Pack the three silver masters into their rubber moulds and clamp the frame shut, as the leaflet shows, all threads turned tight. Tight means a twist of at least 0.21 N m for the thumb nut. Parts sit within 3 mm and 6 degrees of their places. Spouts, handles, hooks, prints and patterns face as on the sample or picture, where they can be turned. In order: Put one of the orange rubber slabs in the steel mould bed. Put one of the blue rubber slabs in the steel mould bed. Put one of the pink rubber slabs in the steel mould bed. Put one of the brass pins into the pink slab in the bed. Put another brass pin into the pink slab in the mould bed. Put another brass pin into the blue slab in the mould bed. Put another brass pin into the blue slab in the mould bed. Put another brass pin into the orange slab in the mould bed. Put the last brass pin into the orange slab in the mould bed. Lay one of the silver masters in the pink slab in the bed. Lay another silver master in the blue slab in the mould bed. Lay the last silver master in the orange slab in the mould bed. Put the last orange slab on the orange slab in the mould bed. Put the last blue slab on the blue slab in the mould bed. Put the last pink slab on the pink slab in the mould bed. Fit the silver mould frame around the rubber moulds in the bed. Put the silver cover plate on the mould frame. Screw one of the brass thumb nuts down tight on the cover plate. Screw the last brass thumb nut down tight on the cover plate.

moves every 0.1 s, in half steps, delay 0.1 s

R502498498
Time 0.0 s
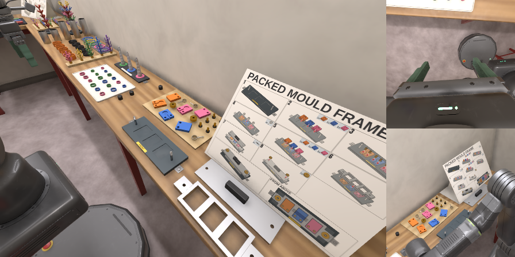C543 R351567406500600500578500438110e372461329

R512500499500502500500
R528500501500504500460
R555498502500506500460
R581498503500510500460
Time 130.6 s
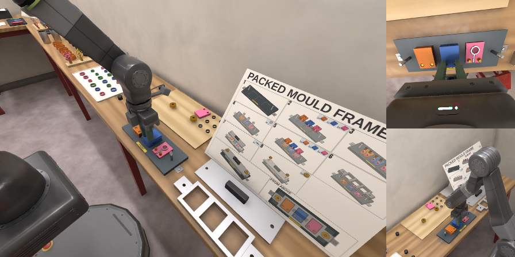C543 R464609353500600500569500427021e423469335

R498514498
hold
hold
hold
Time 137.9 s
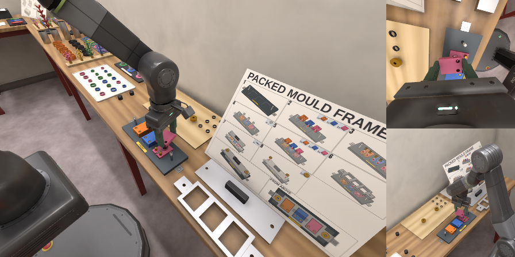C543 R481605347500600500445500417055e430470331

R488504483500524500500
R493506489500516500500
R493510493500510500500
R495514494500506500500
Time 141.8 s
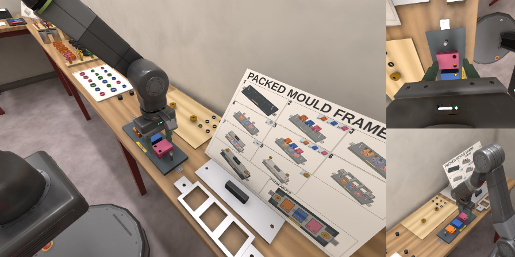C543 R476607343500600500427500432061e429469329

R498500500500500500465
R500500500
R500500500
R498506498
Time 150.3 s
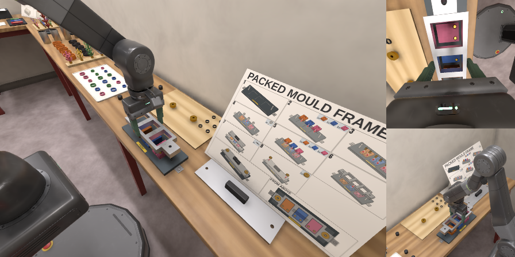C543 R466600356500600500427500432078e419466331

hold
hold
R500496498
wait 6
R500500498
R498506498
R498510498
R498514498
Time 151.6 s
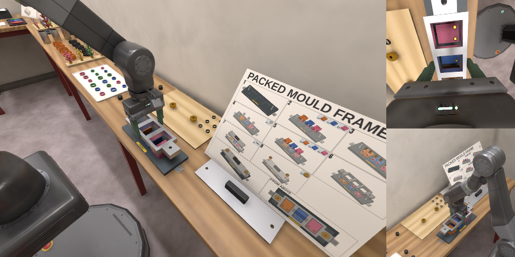C543 R466602355500600500427500432078e419466332

R500514498
R500512498
R500506498
R498502500
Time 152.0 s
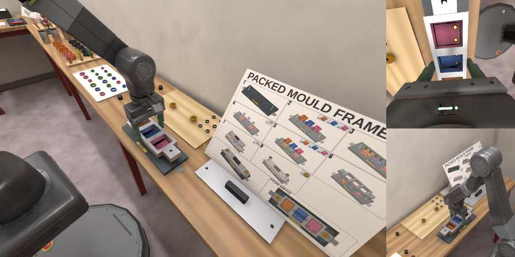C543 R466605355500600500427500432078e422468334

hold
R496498500
R496498498
R498498496
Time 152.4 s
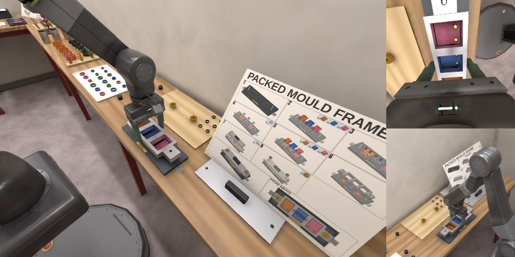C543 R466606356500600500427500432078e422468335

hold
R502498498
R500500498
R500502500
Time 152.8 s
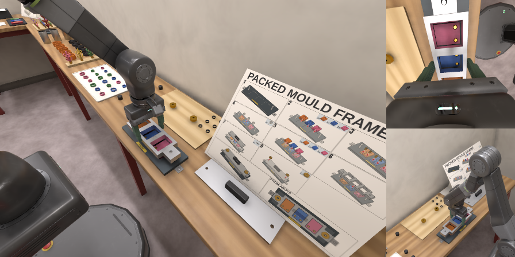C543 R466606355500600500427500432078e422468335

R498508500
R498510500
hold
hold
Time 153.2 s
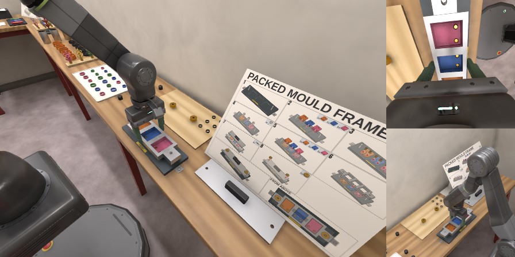C543 R466609356500600500427500432078e424469336

R498496498
hold
R500498498
R500504500
R498512500
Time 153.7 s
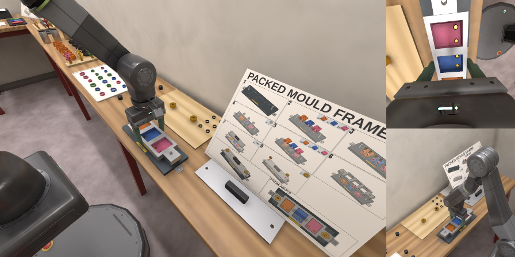C543 R466609355500600500427500432078e424470337

R498512498
R498510498
R498506498
hold
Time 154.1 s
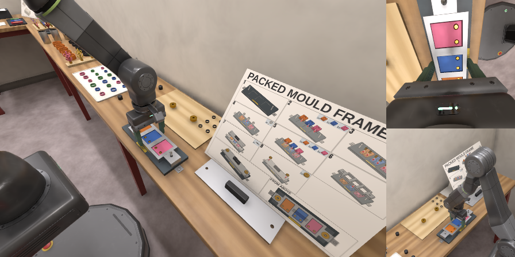C543 R466612355500600500427500432078e426471339

R500498500
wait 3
R498500498500500500510
R498498498500500500508
hold
hold
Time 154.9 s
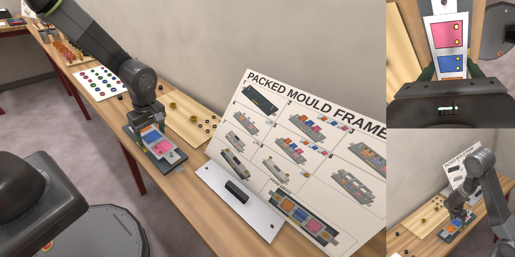C543 R466612356500600500427500432078e427472339

hold
hold
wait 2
R500490500
R502478498500498500500
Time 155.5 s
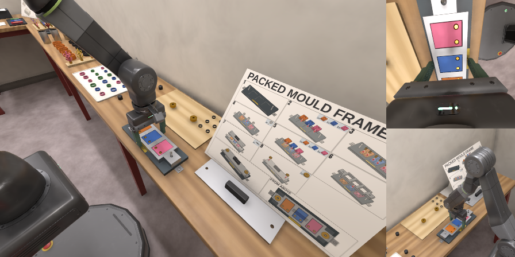C543 R466612356500600500427500432086e426471339

R515462486500488500500
R531454474500478500500
R552462460500466500500
R567474450500456500493
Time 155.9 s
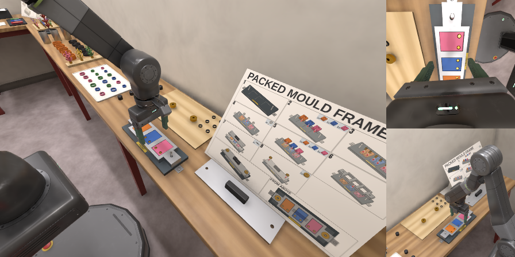C543 R471604352500600500436500423086e424468333

R573484447500450500500
R573492447500450498500
R572496445500450498500
R572498445498450500500
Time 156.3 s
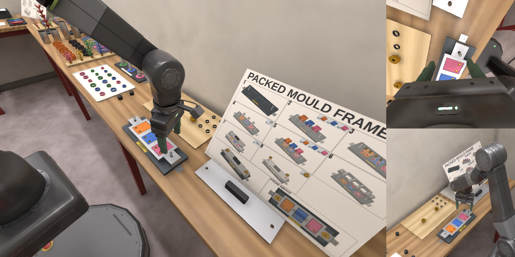C543 R487601340500600501468501405079e431469327

R572498445498450500500
R572500445500450498500
R572498445500450498500
R571498448500450498500
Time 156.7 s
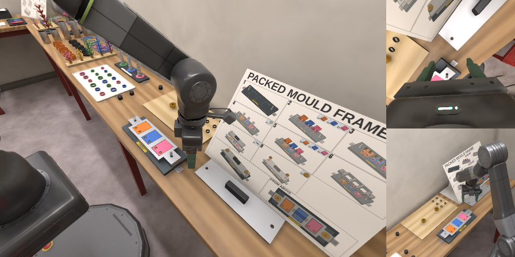C543 R504601329500600501505501400079e441473322

R573498447500450498500
R571500448498450500500
R569500448498452500500
R563500453500454498500
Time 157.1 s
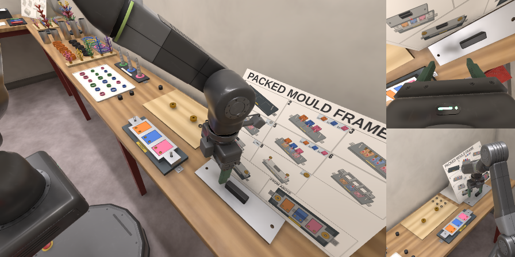C543 R520601317499600500542500409079e451479317

R554502460500462498500
R543504467500470498500
R530506477500478498500
R517506486500486500500
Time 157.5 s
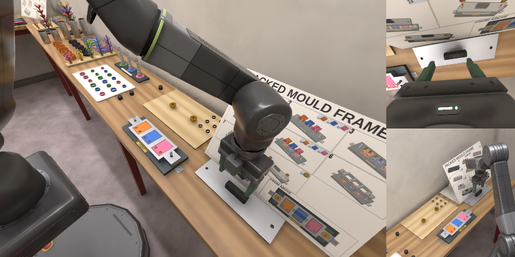C543 R531602309500600500564500423079e459484313

R509508493500492500500
R506508495500496498500
R502506496
R498502498
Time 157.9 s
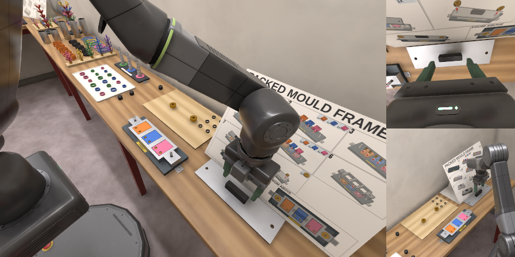C543 R534604307500600500569500427079e462487312

R498500500500500500500
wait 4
R496498500
hold
R496496500
hold
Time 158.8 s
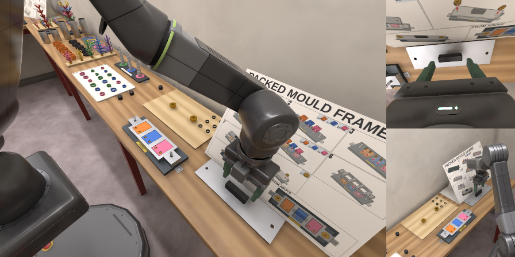C543 R534605307500600500569500427079e462487312

hold
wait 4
R498510500
R498522500
R496534500
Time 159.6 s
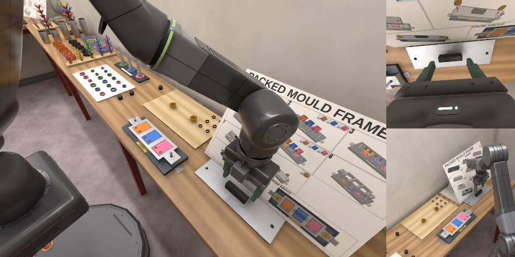C543 R534605307500600500569500427079e462487312

R498540500
R498534500
R498522500
hold
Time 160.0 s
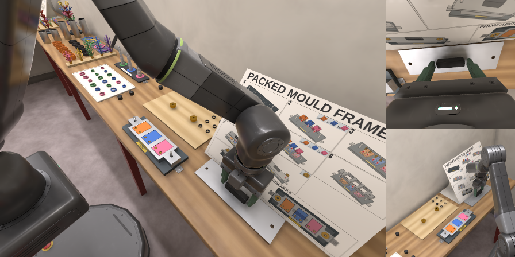C543 R534614307500600500569500427079e466491313

hold
R498498500500500500460
R498500500500500500460
R498500500500500500460
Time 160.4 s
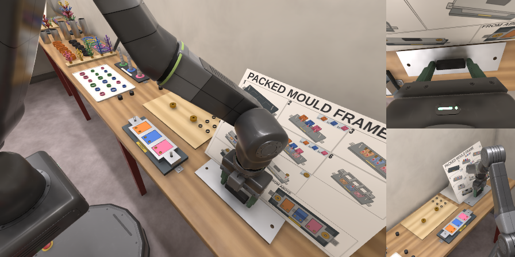C543 R534615307500600500569500427079e467492313

R498498500500500500460
R498498500500500500490
R498498500500500500490
R498498500500500500490
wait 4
R498492500
R496480500
R489454505
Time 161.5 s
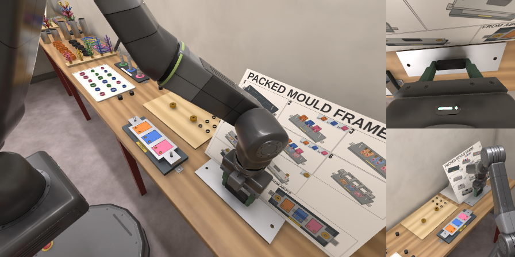C543 R534615308500600500569500427070e467492313

R477432513
R455424531
R433432546
R418450556
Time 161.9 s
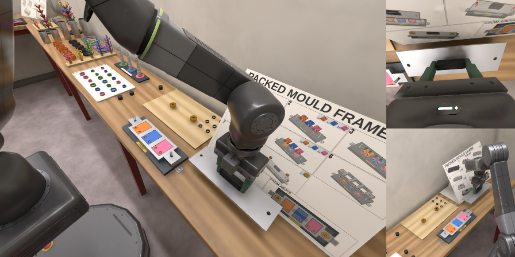C543 R527601312500600500569500427070e458484314

R412468560
R410480562
R410486562
R408490563
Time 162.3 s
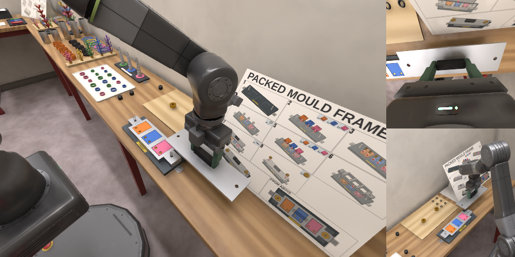C543 R508596326500600500569500427070e443473318

R407494565
R407496565
R408496563
R410496562
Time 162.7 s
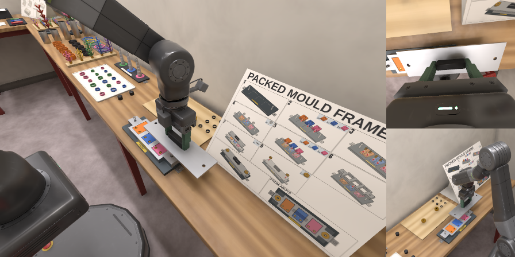C543 R488595340500600500569500427070e430468323

R414498560
R425502551
R440504541
R461506529
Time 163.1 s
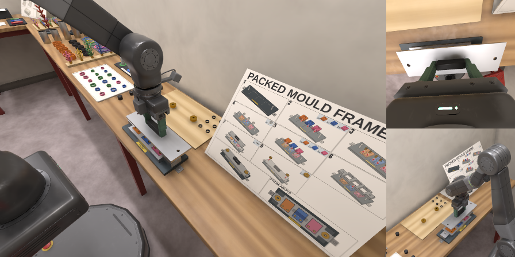C543 R471596352500600500569500427070e419465327

R476508517
R487512508
R493512505
R496508500
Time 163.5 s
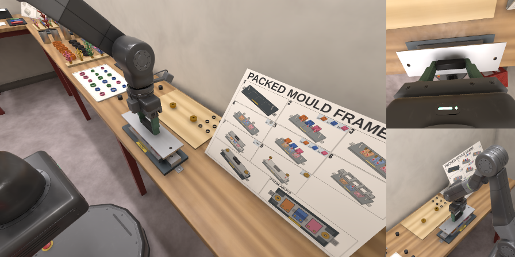C543 R466599355500600500569500427070e418465330

R498502500
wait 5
R500496498
hold
hold
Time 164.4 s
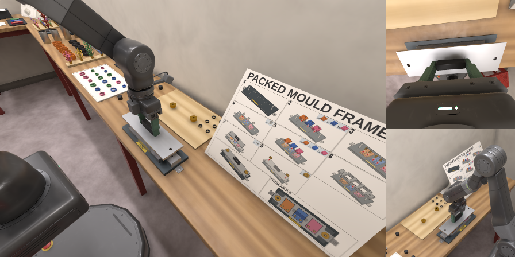C543 R466600355500600500569500427070e418466331

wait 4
R500500498
R500504498
R498510498
R498514498
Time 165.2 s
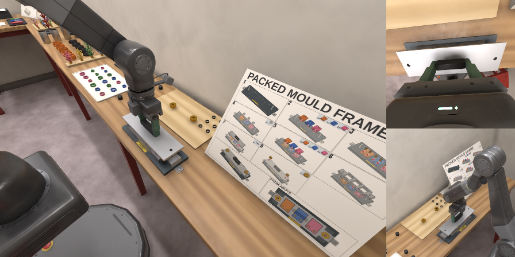C543 R466601355500600500569500427070e419466331

R500514498
R500512498
R500508500
R498502500
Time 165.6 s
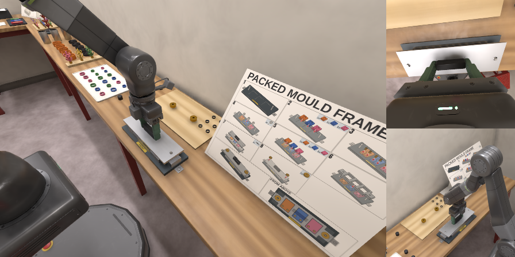C543 R466605355500600500569501427070e422467334

hold
R498498498
R498498498
R500498498
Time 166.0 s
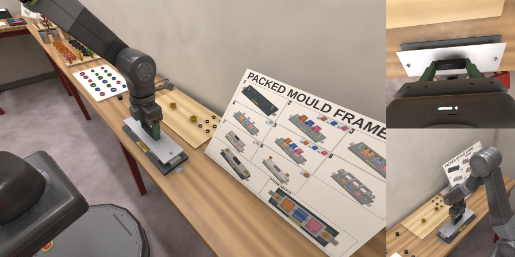C543 R466605355500600500569500427070e422468334

R500500498
R498502498
R498504498
R498504500
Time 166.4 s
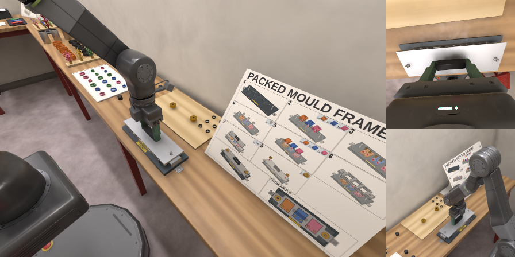C543 R466606355500600500569500427070e423468335

hold
hold
hold
R500500498500500500510
R500498498500500500508
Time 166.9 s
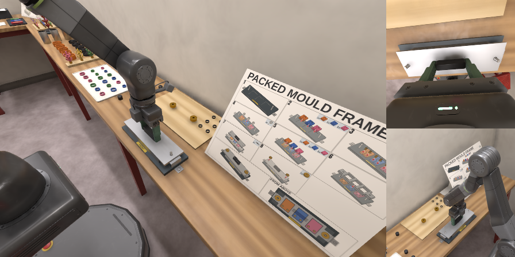C543 R466607356500600500569500427070e423469335

hold
hold
hold
hold
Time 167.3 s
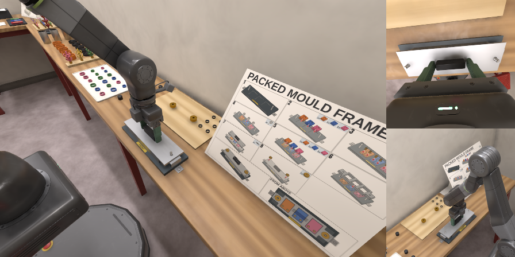C543 R466607355500600500569500427078e423469335

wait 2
R498478498
R498458504500498500500
R506458532500482500500
R515470561500464500461
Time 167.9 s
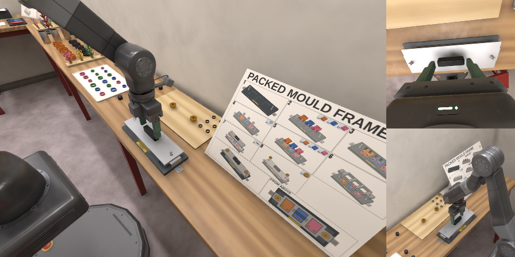C543 R466601356500600500570500429078e420467333

R521484578500456500500
R521494582500452500500
R520498584500450500500
R520498584502450500500
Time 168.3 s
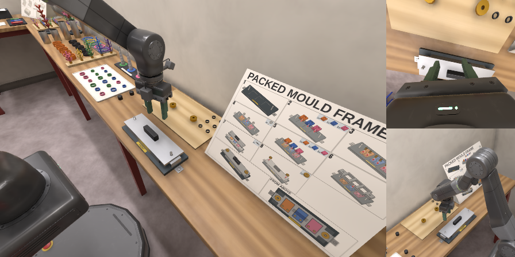C543 R471598374500600499590500457044e421469338

R522500584502452500500
R521502582502452500500
R519506578500454500500
R516510573500458498500
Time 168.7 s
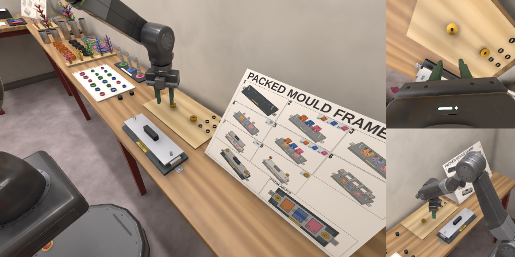C543 R476599392499600500600501492039e424475348

R515514561502464498500
R511516547502472500500
R508516531502480500500
R504518520500486500500
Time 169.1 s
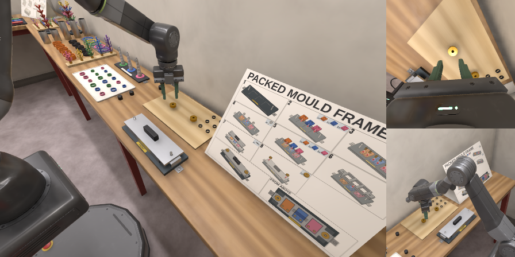C543 R479602405500600500598500518039e427482357

R503520512500492500500
R501520506
R500512502
hold
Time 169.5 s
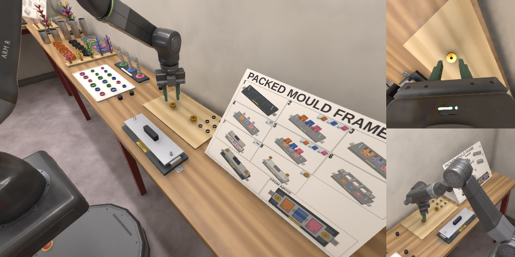C543 R479607407500600500597500523039e428485361

R500500498
hold
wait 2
R500516500
R502532502
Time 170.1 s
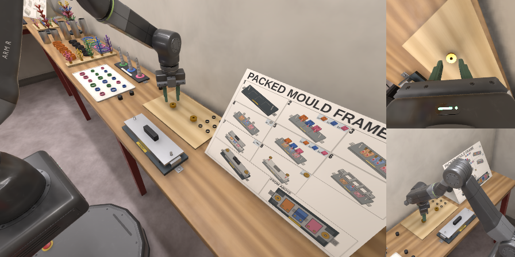C543 R479607407500600500597500522039e429486361

R502538502
R500532500
R500518498
hold
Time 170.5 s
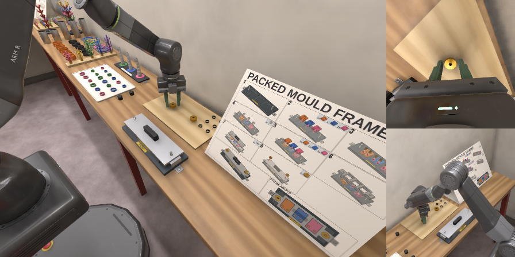C543 R480615408500600500597500522039e431490365

hold
R498498498500498500461
hold
hold
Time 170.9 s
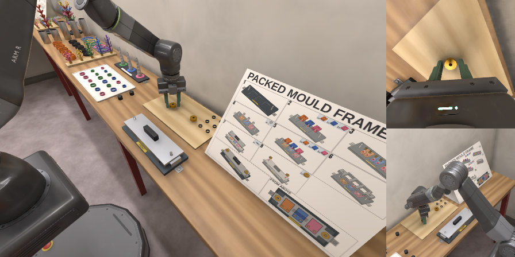C543 R480615408500600500597500523039e431490365

hold
hold
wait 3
R500492500
R498482498
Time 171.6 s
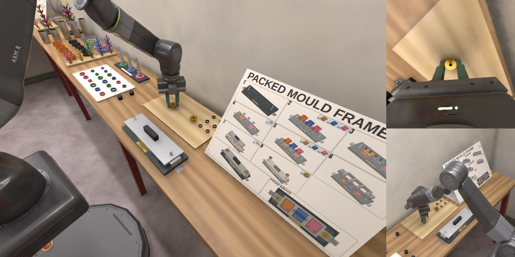C543 R480615408500600500597500523027e431490365

R493458495502498500500
R486440487500492500500
R471434471500482500500
R452440453500470500500
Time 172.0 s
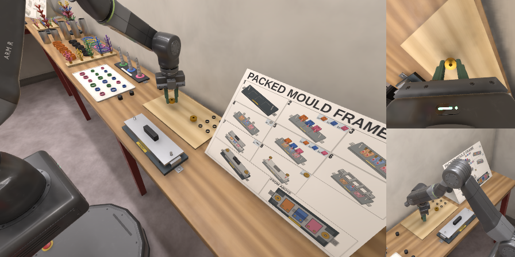C543 R479607407500600500597500526027e428485361

R439456442500462500500
R434476437500458500500
R432490437500458500500
R432496435498458500500
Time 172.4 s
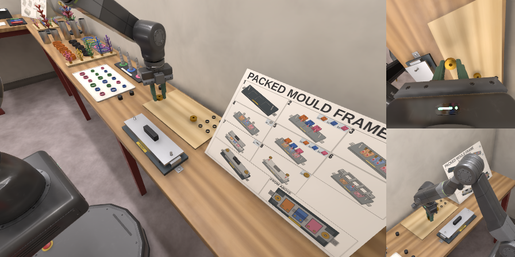C543 R467598395500600501586499550027e419474350

R437500439498460500500
R444502446500464500500
R453506455500470502500
R464506464500476502500
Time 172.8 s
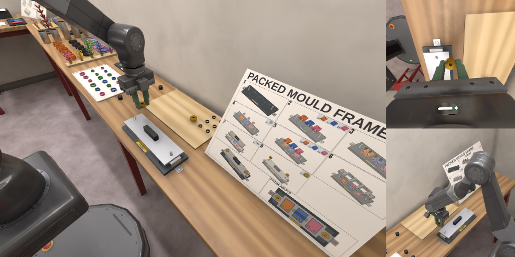C543 R453598382501600500567499574027e411467342

R475508477500484500500
R484508486500490500500
R491512491
R495514494500498500500
